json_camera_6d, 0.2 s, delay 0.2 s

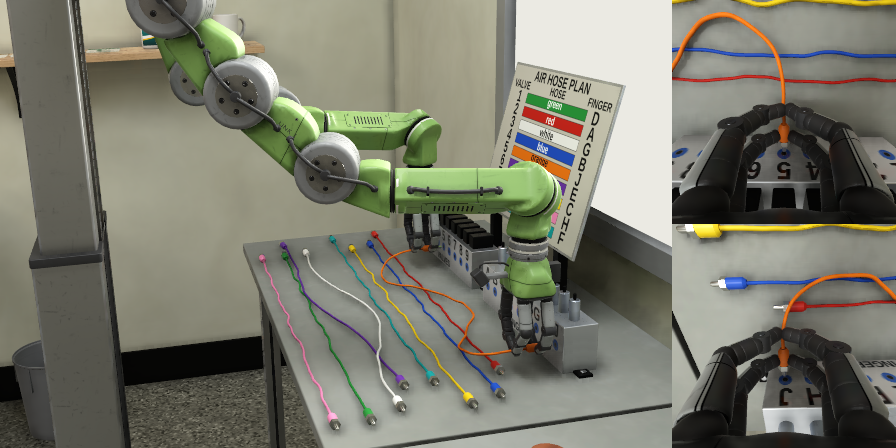R 301 192 1385, 3 96 28, -21 -27 94, 0, tips 19 -8 144, 18 5 143, -18 11 145, -18 -12 145. L 187 48 1897, 5 96 28, -20 -27 94, 0, tips 19 6 144, 18 -4 144, -18 -11 146, -18 12 146. Base. Camera 1429, -4 -96 -28
{"right": {"position": [0.301, 0.192, 1.385], "rotation": [-0.977, 0.089, -0.193, -0.210, -0.266, 0.941], "gripper": 0.000, "thumb": [0.019, -0.008, 0.144], "index": [0.018, 0.005, 0.143], "middle": [-0.018, 0.011, 0.145], "ring": [-0.018, -0.012, 0.145]}, "left": {"position": [0.187, 0.048, 1.897], "rotation": [-0.978, 0.108, -0.180, -0.203, -0.268, 0.942], "gripper": 0.000, "thumb": [0.019, 0.006, 0.144], "index": [0.018, -0.004, 0.144], "middle": [-0.018, -0.011, 0.146], "ring": [-0.018, 0.012, 0.146]}, "base": [0.000, 0.000, 0.000]}

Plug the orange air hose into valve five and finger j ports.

{"right": {"position": [0.309, 0.191, 1.387], "rotation": [-0.977, 0.089, -0.193, -0.210, -0.266, 0.941], "gripper": 0.000, "thumb": [0.018, 0.008, 0.135], "index": [0.018, -0.018, 0.129], "middle": [-0.018, -0.018, 0.129], "ring": [-0.018, 0.017, 0.129]}, "left": {"position": [0.196, 0.047, 1.899], "rotation": [-0.978, 0.109, -0.179, -0.202, -0.268, 0.942], "gripper": 0.000, "thumb": [0.019, -0.010, 0.135], "index": [0.018, 0.019, 0.129], "middle": [-0.018, 0.020, 0.128], "ring": [-0.018, -0.020, 0.128]}, "base": [0.000, 0.000, 0.000]}
